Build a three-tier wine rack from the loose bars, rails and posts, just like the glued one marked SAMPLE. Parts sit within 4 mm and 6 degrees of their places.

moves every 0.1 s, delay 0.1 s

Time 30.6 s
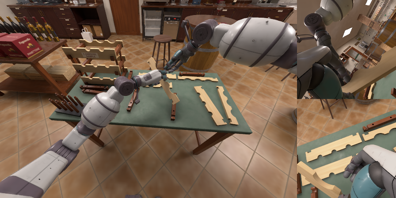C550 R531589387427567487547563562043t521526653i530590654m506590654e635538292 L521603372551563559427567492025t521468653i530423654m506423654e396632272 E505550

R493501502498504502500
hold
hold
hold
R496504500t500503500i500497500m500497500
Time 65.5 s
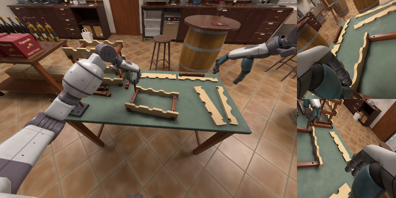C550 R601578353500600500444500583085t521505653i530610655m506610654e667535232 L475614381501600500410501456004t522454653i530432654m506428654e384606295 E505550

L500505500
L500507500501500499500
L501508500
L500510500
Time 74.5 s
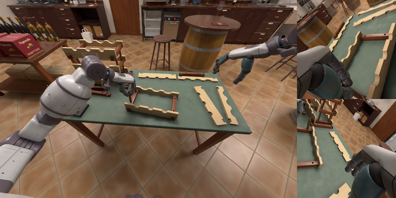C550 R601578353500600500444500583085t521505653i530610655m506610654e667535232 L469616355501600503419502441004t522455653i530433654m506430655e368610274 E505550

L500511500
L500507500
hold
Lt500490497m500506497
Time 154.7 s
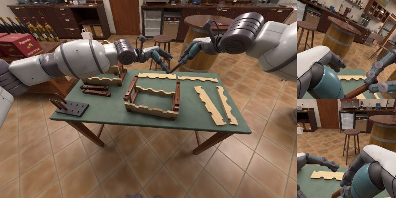C550 R546570373450585517525496597001t522545653i530562654m505571655e655537265 L528577377582553480477500403119t521514652i530370654m505370654e373552312 E505550

R499509496498499489500 L474481498503503506500
R498513494497499486500 L461486497505505509500
R497515494496499484500 L450491497506507512500
R498515494496499482500t500513496m502490495 L446496496506508513500e472481475
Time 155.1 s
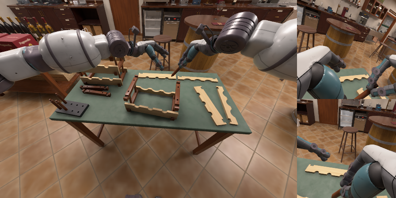C550 R547576370468594512523496597001t522545653i530562654m505571655e652535271 L512571376574565480470504405119t521514652i530370654m505370654e363543306 E505550

R498512494496499481500 L445499496507508514500e473485474
R498509494496500481500 L446502496507508514500e475490474
R499507494496500482500 L446505495506508514500e477494474
R499506495496499484500 L446504496506508513500e480495475
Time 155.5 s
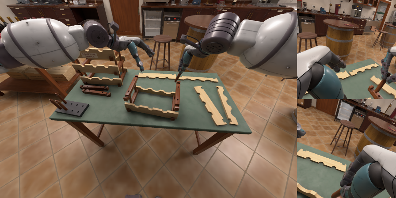C550 R547579368490599507522495598001t521545653i530561654m506571655e645530280 L491571374560578480460507409119t521514652i530370654m505370654e352538294 E505550

R499509496497499488500 L446506495507508514500e480496474
R499510497498500493500 L446507495507507514500e481496474
R500507498499500497500 L447507495506507514500e482497474
L447506495506508514500e483497474
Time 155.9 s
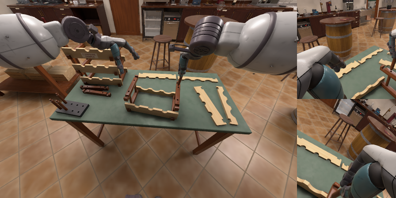C550 R547584366505600503520496598001t521545653i530561654m506571655e642529284 L465575372539590483448507415119t521514652i530370654m505370654e344537283 E505550

L446506495507508514500e485497475
R500501500 L446508495506508514500e486498476
L446506495506507514500e486497474
Ri500496499 L447506495506507514500
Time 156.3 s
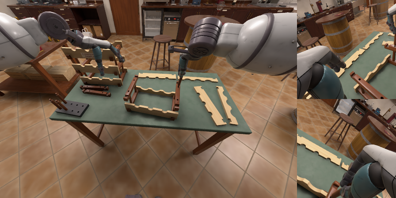C550 R547583366505600503520496598001t521545653i530561654m506571655e642529284 L444577370522597489438505422119t521514652i530370654m505370654e337535272 E505550

L450503495506507513500
L455504495505506512500
L465501497504505509500
Rt500509497i500499499m500492496 L476500498503504507500
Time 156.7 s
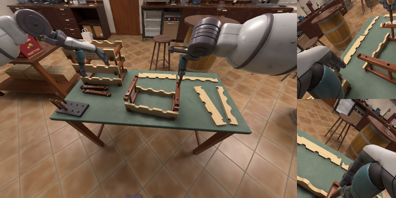C550 R547584366505600503520496598001t521545653i530561654m506571655e642529284 L421579369503600497430501429119t521514652i530370654m505370654e333536263 E505550

L487500499
Rm501491495
L500500501
hold
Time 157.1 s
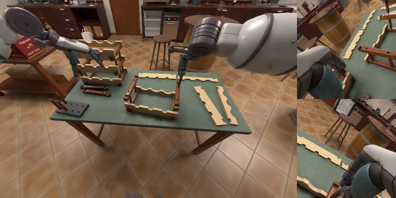C550 R547584366505600503520496598001t522545653i530562654m506571655e642529284 L418579369500600499429499430119t521514652i530370654m505370654e333536261 E505550

hold
R500502500
R500504499
R500507499
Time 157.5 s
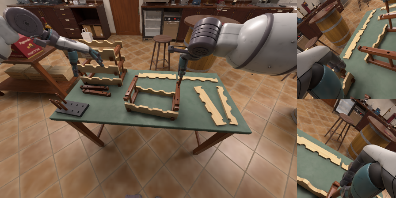C550 R547584366505600503520496598001t522545653i530562654m506571655e642530284 L418579369500600499429499430119t521514652i530370654m505370654e333536261 E505550

R500508500
R500510500
R500511500
hold
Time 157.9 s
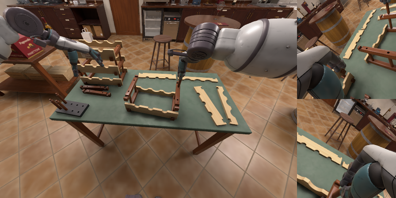C550 R547588366505600503520496598001t522545653i530562654m506571655e642532284 L418579369500600499429499430119t521514652i530370654m505370654e333536261 E505550

R500502500
Rt500511497m500490496
Rt500510497
Rt500508498m501493497
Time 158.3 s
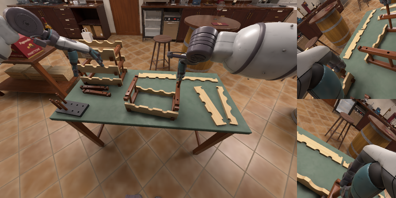C550 R547589366505600503520496598001t522545653i530562654m505571655e642532285 L418579369500600499429499430119t521514652i530370654m505370654e333536261 E505550

Rt500502499i500499500m501498499
R501500500t500499500i500501500m501501500
hold
R500500500t500499500m500501500
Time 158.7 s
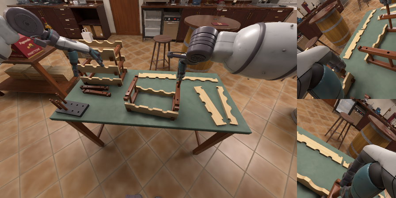C550 R548589366505600503520496598004t522544653i530562654m506573655e642532284 L418579369500600499429499430119t521514652i530370654m505370654e333536261 E505550

Rt500499500i500502500
R500498500t500497500i500504500m500502499
R500491500t500493500i500512500m500506499e501493499
R501481501t500490500i500518501m500510499e500488499
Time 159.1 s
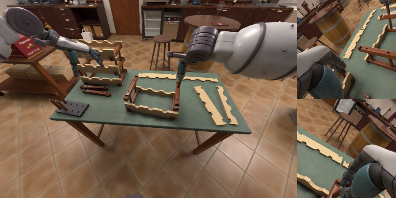C550 R548588366505600503520496598008t521541653i530565653m506574655e642531284 L418579369500600499429499430119t521514652i530370654m505370654e333536261 E505550

R507472506t500489500i500518501m500511500e501486497
R514470514t500489500i500514501m500510500e504487494
R525479524500499500500t500489500i499512500m500510500e507495491
R533491533500498501500t500491500i499510500m500509500e509501489
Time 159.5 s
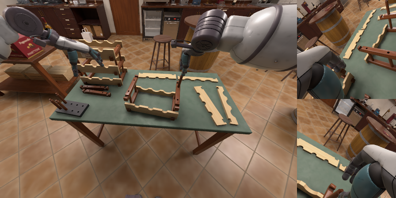C550 R552577370505600503520496598038t521528653i530586655m506587654e643526282 L418579369500600499429499430119t521514652i530370654m505370654e333536261 E505550

R538507537t500495500m500505500e509507490
R539515538501499501500t500499500e507509492 Le500497500
R537523537e505513495
R535525536502499500500e503512497
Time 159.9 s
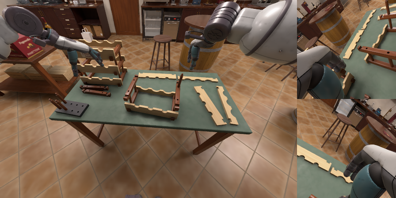C550 R568580385504600502518497598052t521522653i530594654m506594654e646529279 L418579369500600499429499430119t521514652i530370654m505370654e332535261 E505550

R535530534501498500500e503514497
R534531533501498501500e501514499
R534533533e499515502
R533533533502499500500e497515504
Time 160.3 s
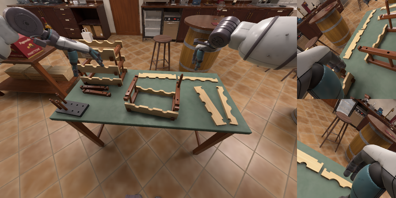C550 R585594401502600503515497599051t521522653i529594654m506594654e646535280 L418579369500600499429499430119t521514652i530370654m505370654e332535261 E505550

R532535532502499500500e496516505
R531535532502499501500e494515507
R531538531
R531537531502499500500
